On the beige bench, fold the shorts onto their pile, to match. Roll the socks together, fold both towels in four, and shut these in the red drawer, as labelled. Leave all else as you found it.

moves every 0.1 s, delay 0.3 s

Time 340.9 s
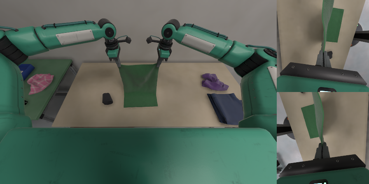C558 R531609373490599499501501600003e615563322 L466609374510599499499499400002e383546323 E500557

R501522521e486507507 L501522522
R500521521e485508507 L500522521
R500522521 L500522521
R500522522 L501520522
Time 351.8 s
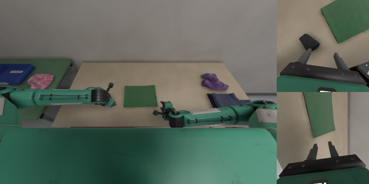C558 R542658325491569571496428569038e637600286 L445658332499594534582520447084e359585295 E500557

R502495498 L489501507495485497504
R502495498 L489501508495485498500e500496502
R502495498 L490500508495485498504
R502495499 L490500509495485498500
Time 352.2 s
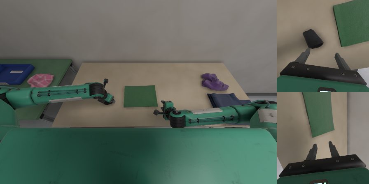C558 R543656325491569571496428569041e638599286 L440659336498597525593511466092e357584293 E500557

R502495499 L490502509494485498504
R501495498 L490502509494484497500
R501495498500500500503 L491503509495484497504
R501495498 L491503509495485498500
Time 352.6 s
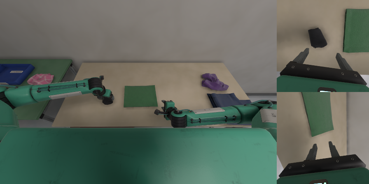C558 R544654324491569571496428569041e639598285 L436659340496598517599506488100e357583293 E500557

R501496498 L491503510495485498504
R501496498 L491504511495485497500
R501496498 L492505510495486497500
R501496499 L494504508496489498500
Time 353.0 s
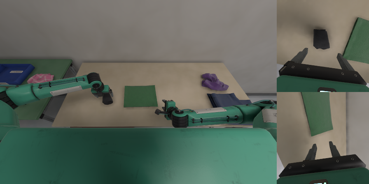C558 R544652324491570571496428570044e640597285 L431661345497600508599502512108e357583293 E500557

R501497499 L496503505498492499500
L498501502499496500500
hold
hold
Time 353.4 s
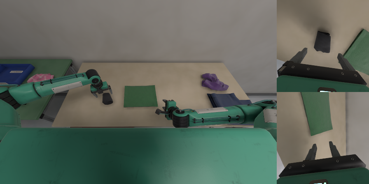C558 R545651324491570571496428570044e641596284 L428663349500600500595500531108e358584293 E500557

hold
R499500505498498498500 L509499497
R498501511496495495503 L518499496500502500495e509502511
R498501517493493492500 L527499495500503500500e513503515
R497501521491492491500 L533498494501504500495
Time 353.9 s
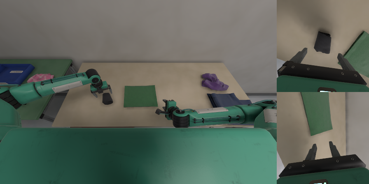C558 R545651324491570571496428570044e641596284 L428663349500600500594500533108e358585294 E500557

R495502522490492491500 L535498494501504500500
R494502521490491491500 L534499494500504500495
R493501521490491490500 L533499494500504500500
R493501522490491490503e483485528 L532499493500504500495
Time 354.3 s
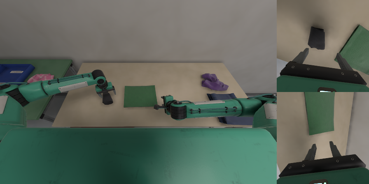C558 R543652331492577563482437575047e638592291 L439664348500600500596500529098e363587299 E500557

R492502521491491491500e482485527 L530499493500504500500
R491502520491491491500e483489524 L529499494500504500496
R490501521492488493500e484490520 L529499494500503500500
R488502521493486495500e484490518 L528500495500503500497
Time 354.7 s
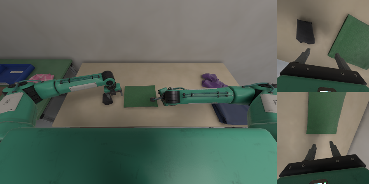C558 R541653341497587550463453580050e632586302 L454663345500600500597500523088e372591306 E500557

R487503522494486496500 L528500495500503500500
R485505522494486496503 L528500494500502500496e522504513
R483506522494486496500 L527501494500502500500e522504512
R482506522495485496500 L527502494501503500496e522506511
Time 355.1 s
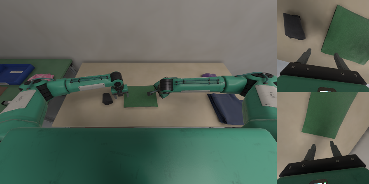C558 R536654351499592538444468577050e625581311 L467663343500600500598500518081e381594312 E500557

R482507521494485496500 L525503494501503500500e521507509
R481507520494486496500 L525502495500503499497e520506508
R481507519494486496500 L523502496500503499500
R481508517494485496500 L521503496500503500496
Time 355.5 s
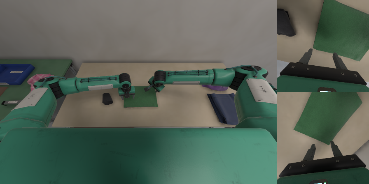C558 R529657361498596529427479565053e616579319 L479664341499600500599500514073e391597317 E500557

R481508516495485496503 L518503497500502500500
R482509514495486497500 L517504498500502500497
R482509513495485498500 L516505498500503500500
R482510512495485498500 L514506498500502500497
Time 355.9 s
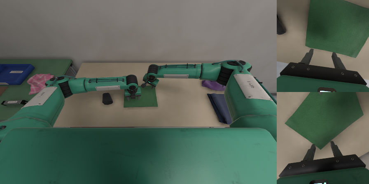C558 R521661370499598519413490548053e603578326 L489666340500600500600500510066e400599321 E500557

R483511510495485499500 L512507499500502500500
R482512509495485499500 L511508499501502500497
R482513508496485499500 L511509499501502499500
R482513507496485499500 L509510499
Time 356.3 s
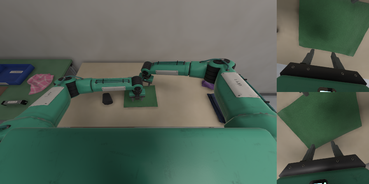C558 R513665376500599511404497528056e591580330 L496668339500600500600500507060e406601322 E500557

R486511504497488500500 L506508499500501500500
R491507502498492500500 L504505499500501500500
R496502501499496500500 L502502499500501500500
hold
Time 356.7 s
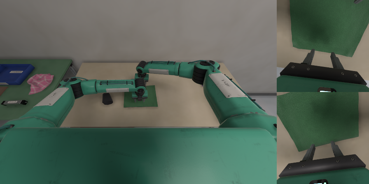C558 R505672380500600503400500505056e579584332 L501673339500600500600500504057e411604322 E500557

hold
R500505500 L501505498
R500512501 L501512498e503503499
R499518502 L501518497e504506498
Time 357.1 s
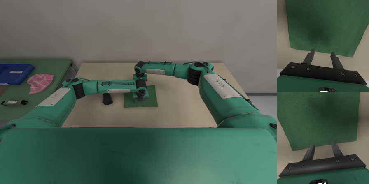C558 R502674381500600500400500497056e575586332 L502675339500600500600500503057e412605322 E500557

R499520503e485510498 L501521497e505509496
R498516502 L502518497e504508496
R499511501 L501512498
R500506500
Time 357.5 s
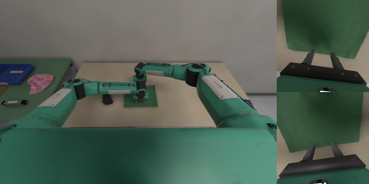C558 R502679382500600500400500498056e573589332 L502679339500600500600500503057e413606321 E500557

L500501499
hold
hold
hold
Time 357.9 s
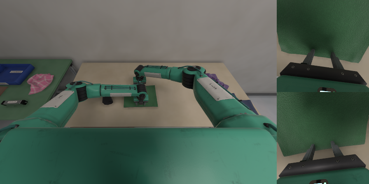C558 R502685383500600500400500498056e569591331 L503686338500600500600500502057e415609320 E500557

hold
L500500499
R500501499 L500501499
R500502499 L500502499
R500503498 L500502499500500500497
R501503498500500500497 L500502499
R500503499 L500502499
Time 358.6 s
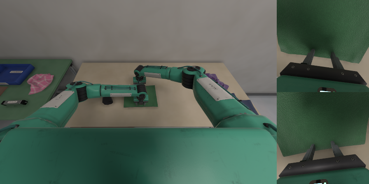C558 R502685383500600500400500498056e569591331 L503686338500600500600500503057e415609320 E500557

L500503499
R500502499
hold
hold
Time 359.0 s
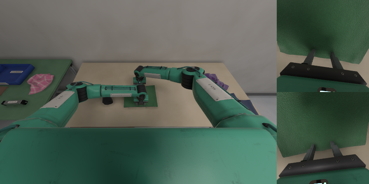C558 R502686383500600500400500498053e569592331 L503687338500600500600500503054e415609320 E500557

R500502499500500500495 L500501499500500500495
L500502499
hold
R501502498
hold
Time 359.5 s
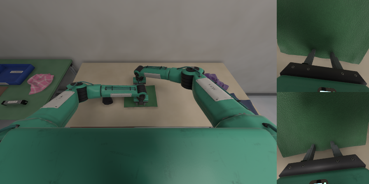C558 R502686384500600500400500498053e568592331 L503687338500600500600500502049e415610320 E500557

hold
hold
hold
R501503498
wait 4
L500503499
hold
L500502499
hold
L500502499
hold
hold
hold
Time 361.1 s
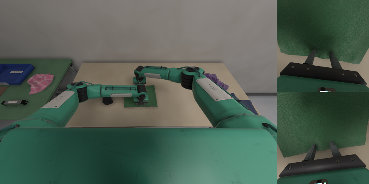C558 R502686384500600501400500498048e569592331 L503687338500600500600500502049e415610320 E500557

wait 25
L500503499
hold
L500502499
hold
R501503498500500500494 L500502499500500500493
hold
hold
hold
R501503499499500500493 L500502499500500500493
hold
R500503498500500500493 L500503499500500500493
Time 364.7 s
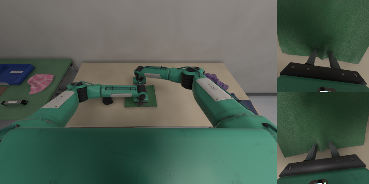C558 R502686384500600501400500498042e569592331 L503687338500600500600500502042e415610320 E500557

hold
R501503498500500500493 L500502499500500500494
hold
R501502499500500500493 L499502499500499500492
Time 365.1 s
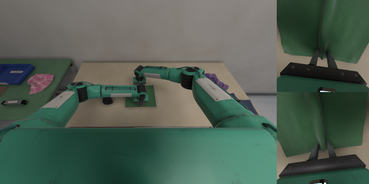C558 R502686384500600500400500498029e568592331 L503687339500600500600500502029e415610320 E500557

R501503499
L500503498
hold
R501503498500500500491 L500503498499500500492
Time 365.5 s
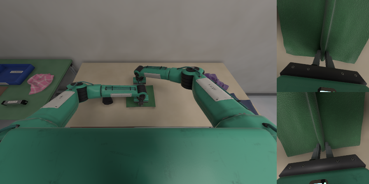C558 R502686384500600500400500498017e569592331 L503687339500600501600500503017e415610320 E500557

R501502498500500500491 L500502498499501500492
R501503499500500500494 L499503498500500500494
R501503499500500500494 L499503498500500500495
R500502499500500500494
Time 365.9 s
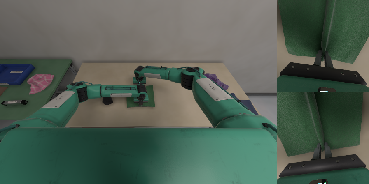C558 R502686384500600500400500498012e569592331 L503687339500600500600500503011e415610320 E500557

R500503499500500500494 L500502498499500500495
R501503499500500500495 L499502498499500500495
hold
hold
hold
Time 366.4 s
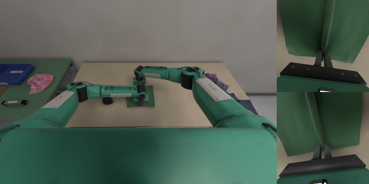C558 R502686384500600500400500498011e568592331 L503687339500600500600500503009e415610320 E500557

hold
R501495499 L500495498
R501486499 L500486499
R500476499500499500500 L500476499
R500468498 L500468499
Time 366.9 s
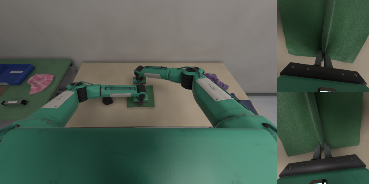C558 R502686383500600500400500498011e568592331 L503687338500600500600500502009e415610320 E500557

R501464498500500500500 L500465498500500501500
R500463499500501500500e506480505 L500464498500501501500e498483509
R500462499e506478505 L499462499e497481510
R501463499499502500500e506481504 L498463499500501500500e496482508
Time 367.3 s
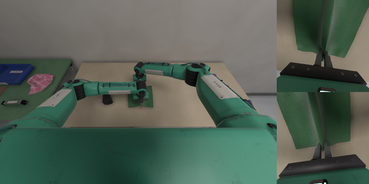C558 R502675383500600500400500497011e573587332 L503676338500600500600500503009e413606321 E500557

R501467499e505484503 L497468499500502500500
R501472499500502500500 L497473499499503501500
R502480499500507500500 L496481499499507501500
R504486499500512500500 L494487500500512500500
